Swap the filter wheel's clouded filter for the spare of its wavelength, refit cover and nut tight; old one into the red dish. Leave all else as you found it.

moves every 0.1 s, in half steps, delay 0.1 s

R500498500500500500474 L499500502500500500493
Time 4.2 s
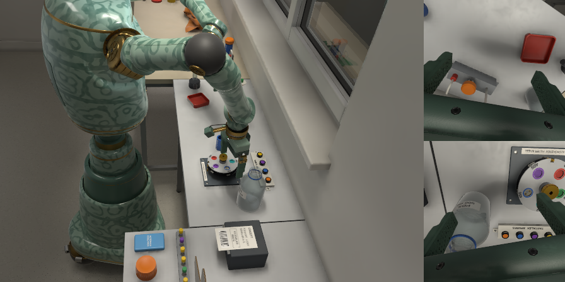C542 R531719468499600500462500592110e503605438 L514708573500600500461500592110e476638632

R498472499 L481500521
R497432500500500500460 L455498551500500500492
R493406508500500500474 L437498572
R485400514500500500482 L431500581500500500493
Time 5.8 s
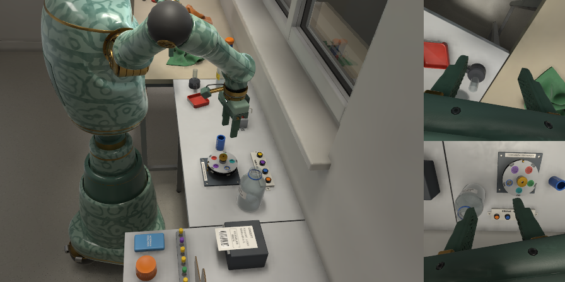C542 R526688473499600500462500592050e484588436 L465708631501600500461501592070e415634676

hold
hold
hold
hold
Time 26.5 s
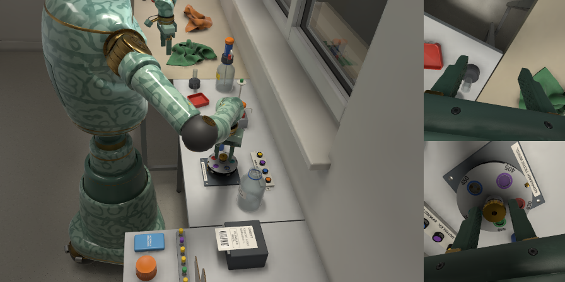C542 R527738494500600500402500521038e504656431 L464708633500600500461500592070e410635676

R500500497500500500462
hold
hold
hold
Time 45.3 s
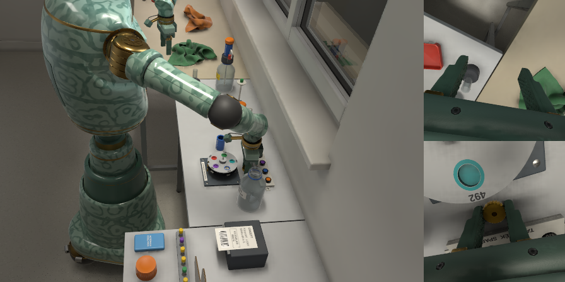C542 R550755497500600500492500600028e520653451 L464708633500600500461500592070e410635676

hold
hold
hold
R499494502
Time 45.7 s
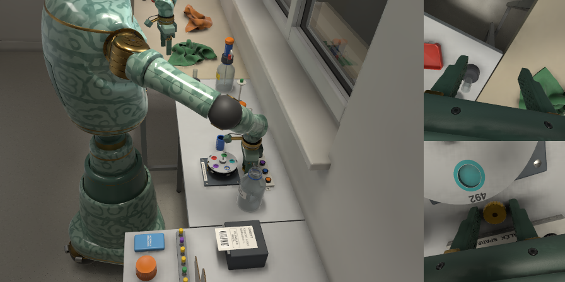C542 R550755497500600500492500600040e520653450 L464708633500600500461500592070e410635676

R497464500
R494432498
R480414496
R458412493
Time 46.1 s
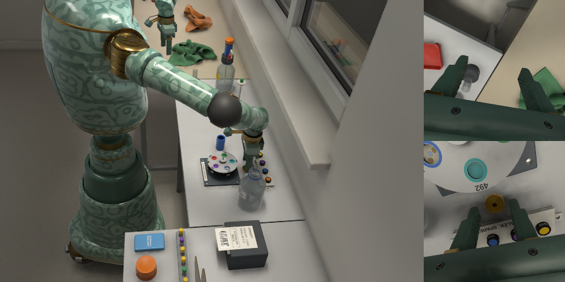C542 R549745497500600500492500600040e519649447 L464708633500600500461500592070e410635676

R430438489
R410474484
R414514486
R433542489499500502500
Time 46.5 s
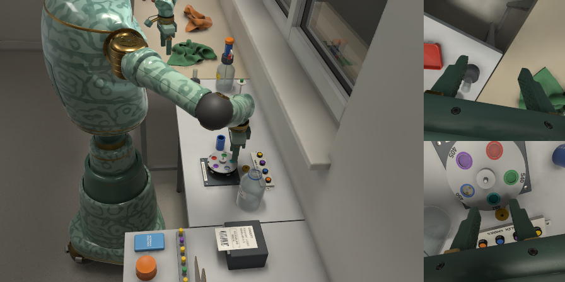C542 R536734495501600501492500600040e512643437 L464708633500600500461500592070e410635676

R463538494
R487518499
R497506500
hold
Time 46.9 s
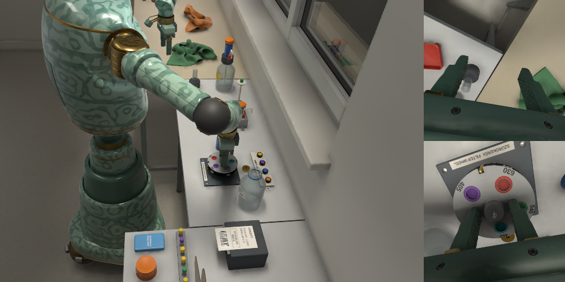C542 R527741494500600500492500600040e511646436 L464708633500600500461500592070e410635676

hold
R500498500500500500460
hold
hold
hold
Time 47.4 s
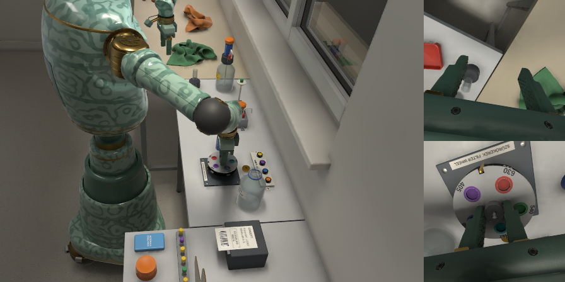C542 R527741493500600500492500600025e511646436 L464708633500600500461500592070e410635676

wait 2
R498472499
R497448495
R489448467
R479464433
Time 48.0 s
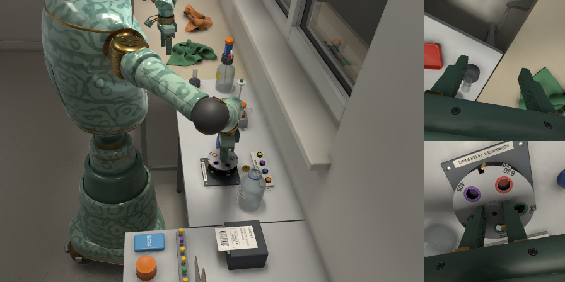C542 R527736493500600500492500600025e509644433 L464708633500600500461500592070e410635676

R475480414
R473494404
R471506403
R471516405
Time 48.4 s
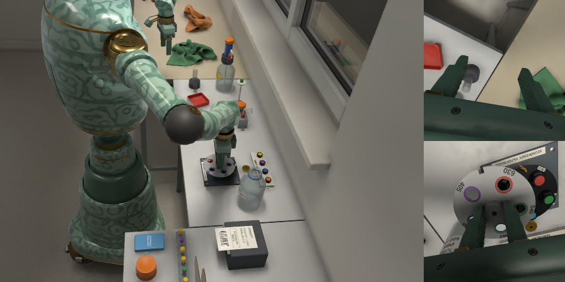C542 R522731476500600501492499600025e491642419 L464708633500600500461500592070e410635676

R475534414
R478554425
R487574448
R494584473498500499500
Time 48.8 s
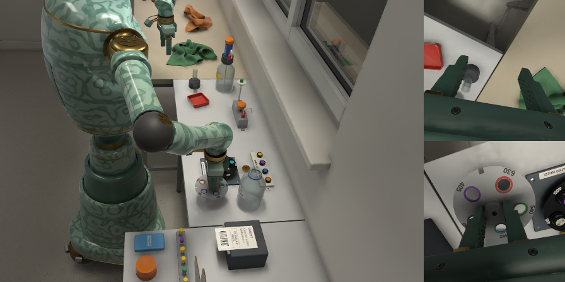C542 R516738457500600501492499600025e477642413 L464708633500600500461500592070e410635676

R497570492
R498548499
R498522499
R500504500
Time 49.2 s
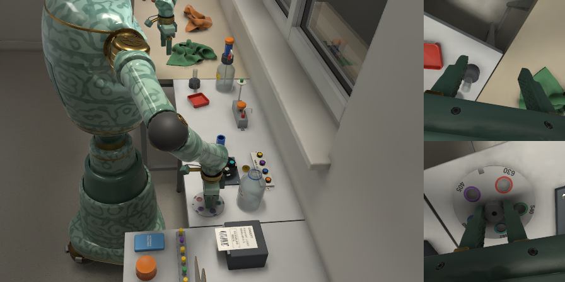C542 R515754454500600500492500600025e486644416 L464708633500600500461500592070e410635676

hold
hold
R500502500500500500511
hold
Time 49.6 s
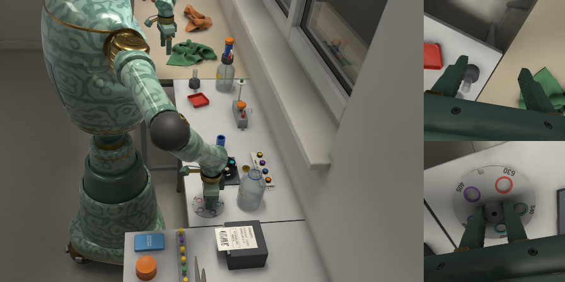C542 R515754454500600500492500600030e486644417 L464708633500600500461500592070e410635676

R500496500
R500466503500506500500
R502430507500514500500
R508410521500522500500e461482481
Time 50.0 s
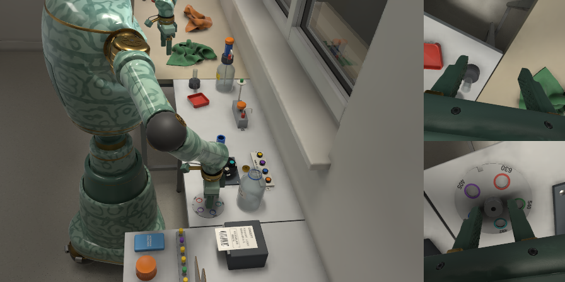C542 R515749454500600500495500600036e484643415 L464708633500600500461500592070e410635676

R518410543502530501497
R533434569502532501500
R542460588500532500497
R547480598500532500500e588512545
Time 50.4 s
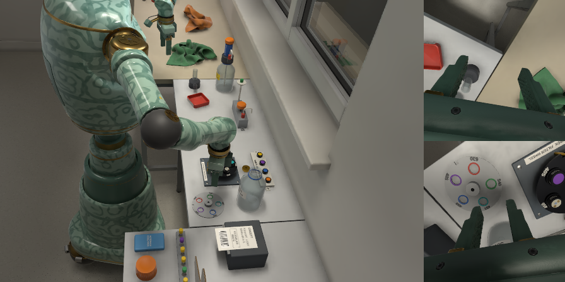C542 R521733465500600500517500599032e481641414 L464708633500600500461500592070e410634676

R546496596502532501500e590516555
R535518579502534501500e576518553
R525536554500532500500e555522546
R513528528501518498500e527514524
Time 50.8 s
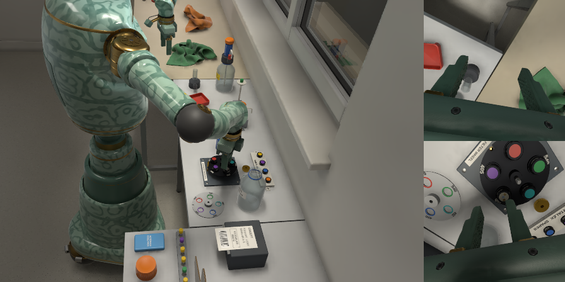C542 R530735484500600499541501591032e500644425 L464708633500600500461500592070e410635676

hold
hold
R498498499500500500500
hold
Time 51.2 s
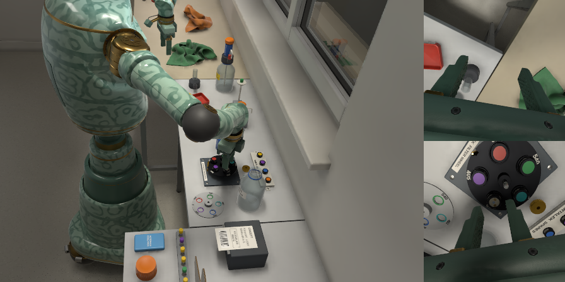C542 R531737486500600500546500589032e504646429 L464708633500600500461500592070e410635676

R500502500
R498516499
R500532497
R501532498
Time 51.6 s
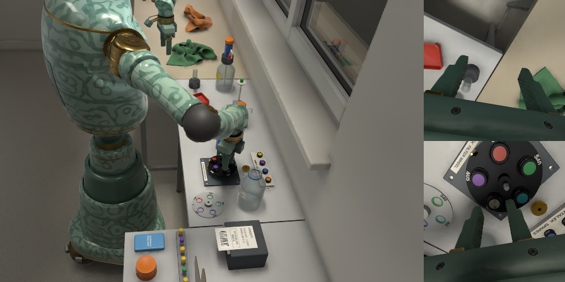C542 R531739486500600500546500589032e504647429 L464708633500600500461500592070e410635676

R500524500
R500514500
R500506500
hold
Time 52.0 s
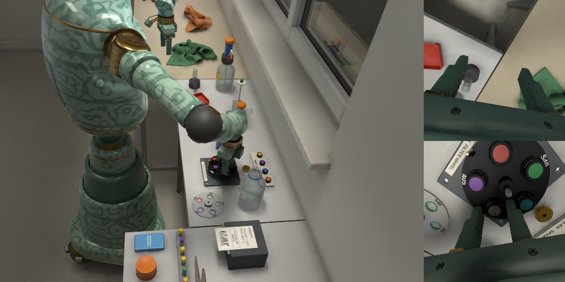C542 R531744486500600500546500589032e506649431 L464708633500600500461500592070e410635676

hold
R499500502500500500485
hold
hold
hold
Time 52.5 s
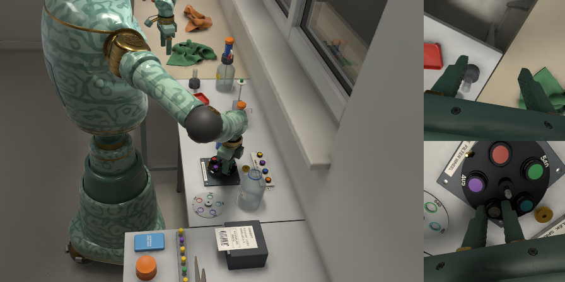C542 R531745486500600500546500589021e506649431 L464708633500600500461500592070e410635676

hold
R498498499500500500495
hold
R500500500
R500500500
R500494500
R499466502
R496436507
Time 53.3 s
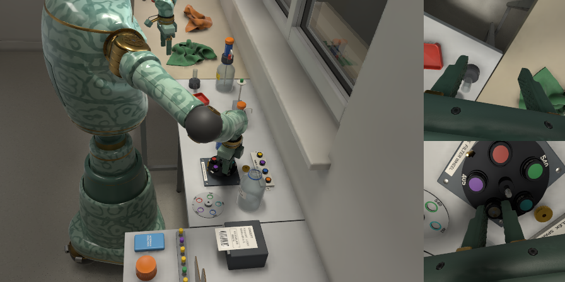C542 R531743486500600500546500589021e506649431 L464708633500600500461500592070e410635676

R489424533500502500500
R483432565
R480458589499502502500
R475486604500504500500
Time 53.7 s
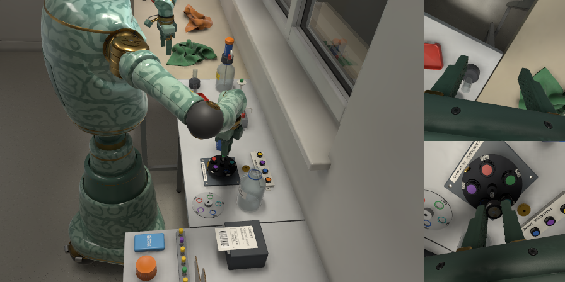C542 R529730493501600500547500589021e506645431 L464708633500600500461500592070e410635676

R473498609502504501500
R472500611e558512594
R473500609502502501500
R473500609
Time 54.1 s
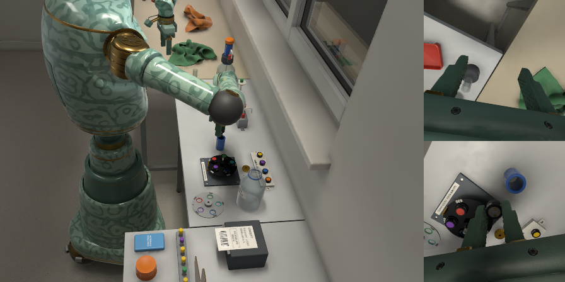C542 R523728519500600499549501587021e520648449 L464708633500600500461500592070e410635676

R471498608501502498500
R471498608501504498500
R471498608
R473500609502502501500
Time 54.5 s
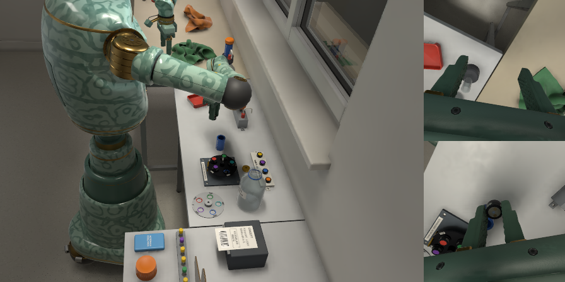C542 R518728540500600499551501586021e527652472 L464708633500600500461500592070e410635676

R473500609
R474498608503502500500
R473498607501504498500
R473498607
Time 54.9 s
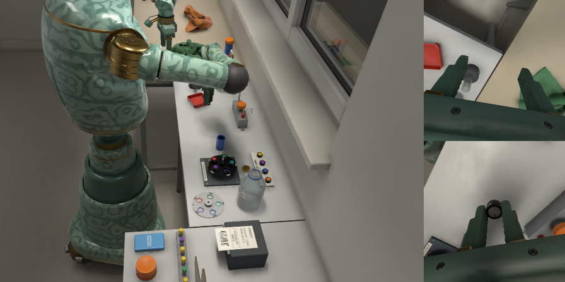C542 R512728567500600499552501585021e528655496 L464708633500600500461500592070e410635676

R474500608
R474502608503502500500e457516598
R475516601
R480536589501502498500
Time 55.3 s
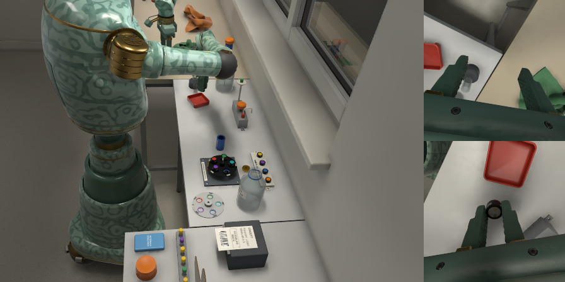C542 R506729591499600499554501584021e520657519 L464708633500600500461500592070e410634676

R489560557501502498500
R496572526503502500500
R502550504503502500500
hold
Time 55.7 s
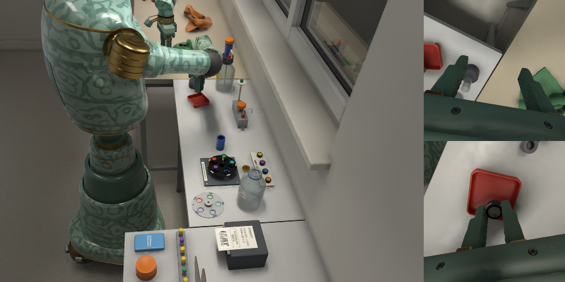C542 R503741602499600500555501583021e509664533 L464709633500600500461500592070e410634676

hold
R501500498
R501502498
R497504495
